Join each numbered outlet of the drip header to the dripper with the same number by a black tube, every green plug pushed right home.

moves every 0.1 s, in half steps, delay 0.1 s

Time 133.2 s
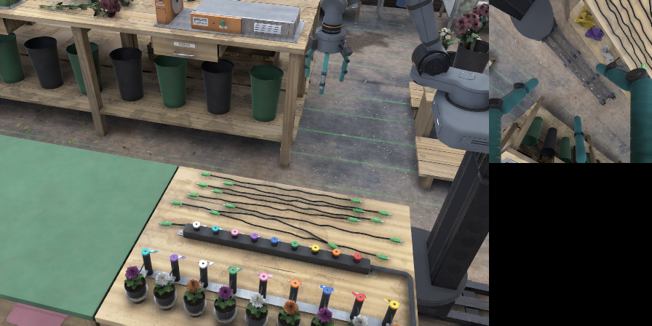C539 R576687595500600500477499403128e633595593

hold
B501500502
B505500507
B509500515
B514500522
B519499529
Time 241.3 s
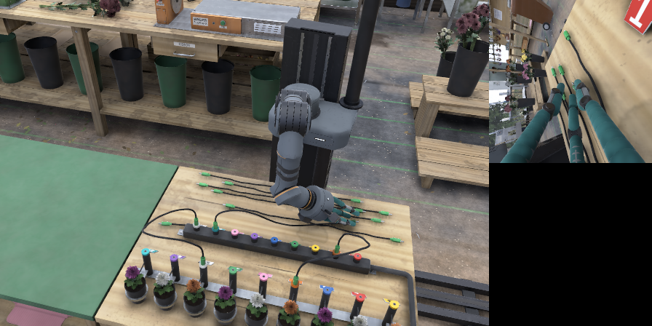C539 R596755495579557520494541409026e538654488

hold
R498504499
R496510499
R496512499
R498510499
R500506500
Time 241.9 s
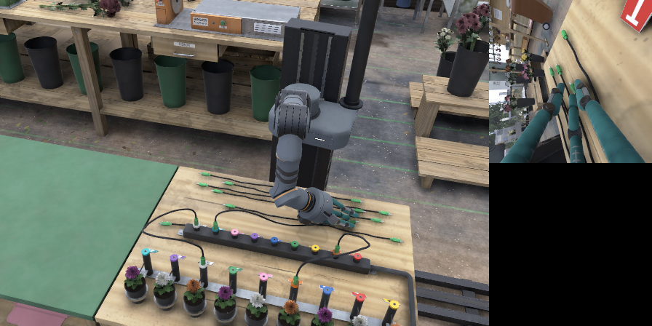C539 R595757495580557520494541409026e537656487

hold
hold
R500504500500500500490
R500504500500500500490
R500504500501500503490
R501502498499500502478
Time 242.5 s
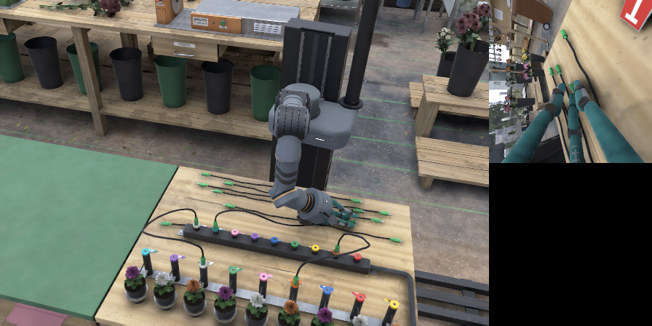C539 R595758495580557521494541409019e537657487

R502502501500500500500
hold
R500500500
hold
hold
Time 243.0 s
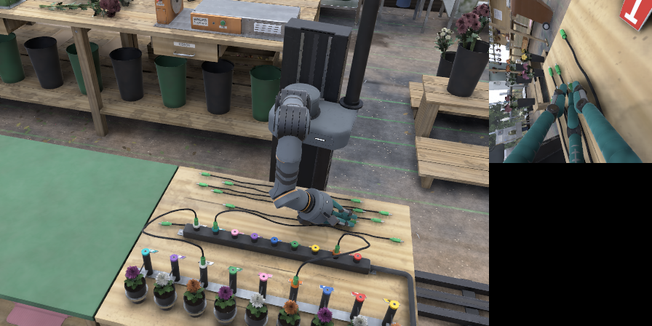C539 R595758495580557521494541409015e537657487

hold
R494488494498500506500
R484476485498500512500
R474460477496498520500
R465446470494496525500
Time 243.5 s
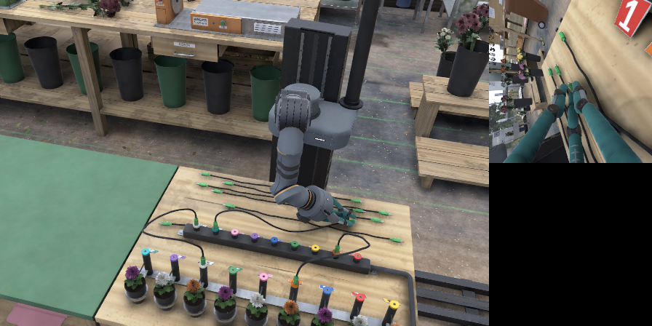C539 R593754493576562520491540409015e538652489

R450436466493492529500
R435434465491488531500
R423434470489482530500
R418436474487478527500
R417440476487476527500
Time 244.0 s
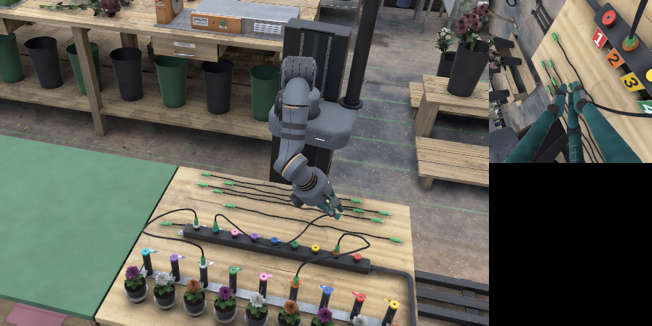C539 R577737484554582519492528404015e540631505

R417440476487476527500
R418438474489476528500
R415438476489476528500
R413442475487476527500
R412446475485476527500
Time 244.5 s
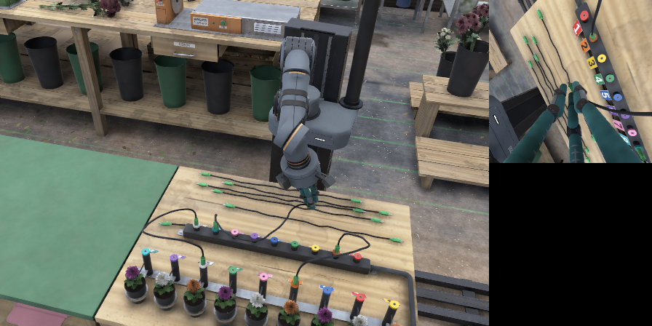C539 R555720478528595517507516402015e540623516

R405450475485478527500
R403456474485478527500
R400462471486476525500
R398468470484476524500
R398476470483478522500
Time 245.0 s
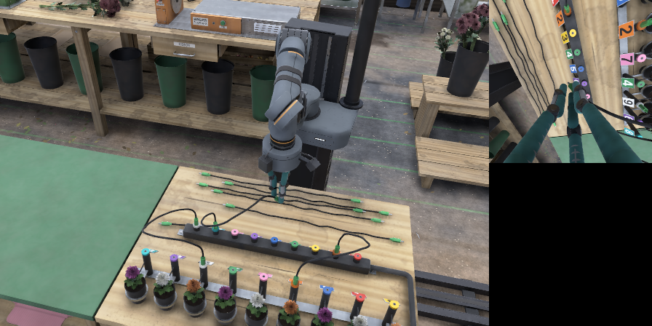C539 R530707471502600506526505404015e538620523

R398482472481480519500
R396490472482482517500
R398496470483482516500
R398502470481482513500
R400508471481482513500
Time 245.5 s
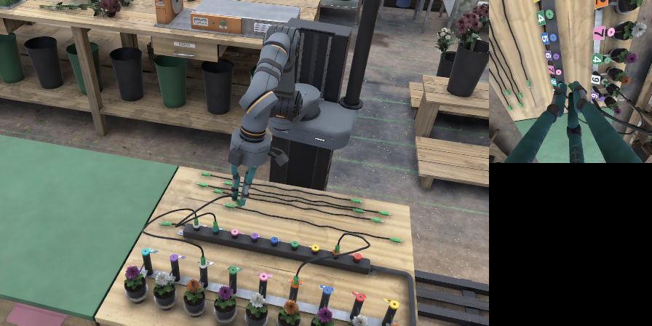C539 R502704463486598489543496410015e530619526

R401512474482482511500
R404514472482484511500
R402516472482484511500
R402516472482484511500
R402514472482484509500
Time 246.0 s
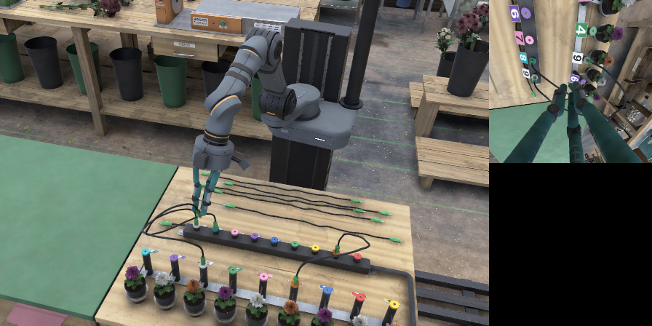C539 R475708455479594471557488419015e518622527

R403514470481484509500
R403514470481484509500
R405516470482484511500
R416526474482484509500
R431536479485484508500
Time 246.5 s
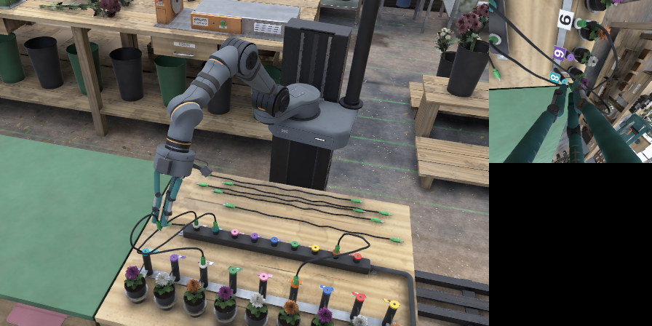C539 R449712448477586455570482431015e501629527

R454546486490488505500
R478548491495490503500
R495542494
R500530500498496499500
R504516501
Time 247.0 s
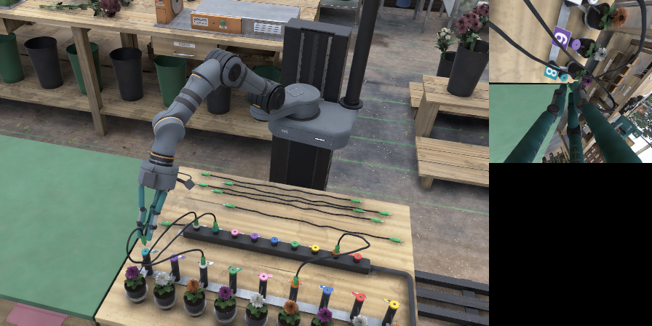C539 R440723445479583448576481438015e490638527

hold
hold
hold
hold
hold
R497506497
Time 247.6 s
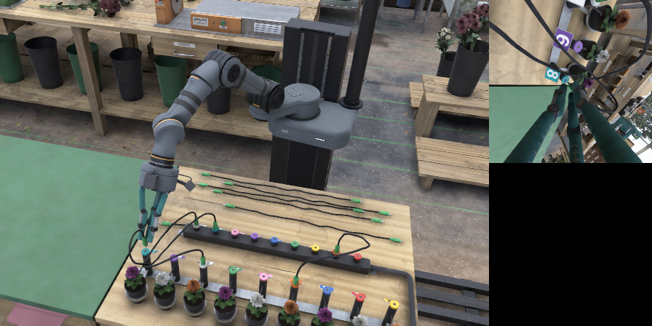C539 R440724446479582447577480439015e489639527

R493514496
R495516496498500499500
R498512499
R500510500
R500512500
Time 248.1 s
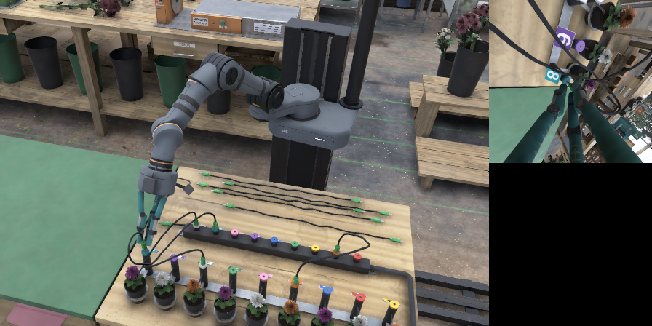C539 R440727445480582446577479439015e488640526

R500518500503500499500
R501524504505500497500
R502534507508500496500
R502544507510500495500
R503554509
